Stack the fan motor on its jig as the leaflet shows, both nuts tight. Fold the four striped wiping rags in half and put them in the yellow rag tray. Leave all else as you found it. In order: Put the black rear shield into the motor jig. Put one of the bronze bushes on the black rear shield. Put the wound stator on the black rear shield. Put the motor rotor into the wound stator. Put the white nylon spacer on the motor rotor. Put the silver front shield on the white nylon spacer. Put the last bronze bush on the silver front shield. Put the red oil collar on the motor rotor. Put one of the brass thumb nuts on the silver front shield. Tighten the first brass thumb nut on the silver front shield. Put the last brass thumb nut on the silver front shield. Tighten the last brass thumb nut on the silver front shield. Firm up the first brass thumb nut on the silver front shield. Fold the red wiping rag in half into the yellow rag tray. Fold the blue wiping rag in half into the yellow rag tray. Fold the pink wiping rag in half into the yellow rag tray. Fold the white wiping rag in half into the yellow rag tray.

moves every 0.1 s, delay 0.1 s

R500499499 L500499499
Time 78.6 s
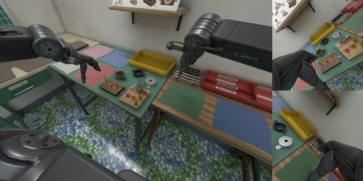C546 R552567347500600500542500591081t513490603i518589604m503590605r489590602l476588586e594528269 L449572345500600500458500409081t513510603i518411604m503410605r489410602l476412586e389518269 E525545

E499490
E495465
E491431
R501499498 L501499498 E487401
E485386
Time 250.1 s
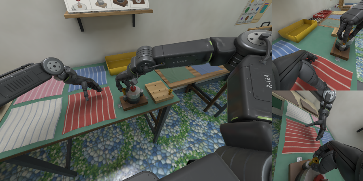C546 R486589338500600500410500544014t512524604i521550606m505552605r492536547l482535543e581533318 L448596338539582459465472410081t513510603i518411604m503410605r489410602l476412586e393555266 E480545

R501500499
R501501499
hold
R501501499
R501501499
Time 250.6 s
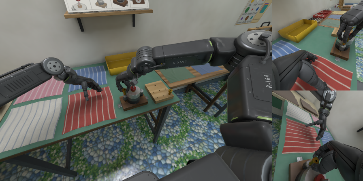C546 R486589338500600500410500544014t512524604i521550606m505552605r492536547l482535543e581533318 L448596338539582459465472410081t513510603i518411604m503410605r489410602l476412586e393555266 E480545

R500501499
R500501499
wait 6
R501501499
hold
R500502499
hold
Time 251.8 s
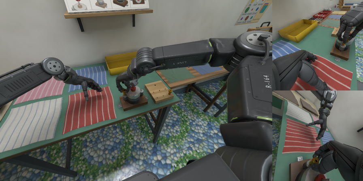C546 R486590338500600500410500544014t512524604i521550606m505552605r492536547l482535543e581534318 L448596338539582459465472410081t513510603i518411604m503410605r489410602l476412586e393555266 E480545

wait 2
R501501500500508500500
R501501500500516500500
R501500500500522500500
R500500500500525500500
R501500500500526500500e487491503
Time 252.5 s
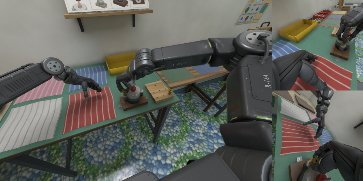C546 R486590338500600500416500555014t512524604i521550606m505552605r492536547l482535543e580533318 L448596338539582459465472410081t513510603i518411604m503410605r489410602l476412586e393555266 E480545

R501501500500527500500
R501501499500527500500
R500501499501527500500
R501500499501527500500
R501500500501527500500t503511497i497492497m501496498
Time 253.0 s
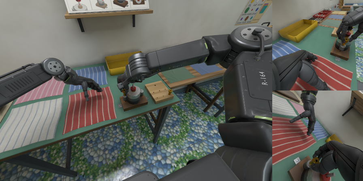C546 R486590338500600500440500580014t512524604i521550606m505552605r492536547l482535543e575530320 L448597338539582459465472410081t513510603i518411604m503410605r489410602l476412586e393555266 E480545

R501500499500527500500e477489503
R500501499500527500500e473480500
R501500499500527500500e469472496
R501500499500526499500e466467492
R501500499500526499500e464465489
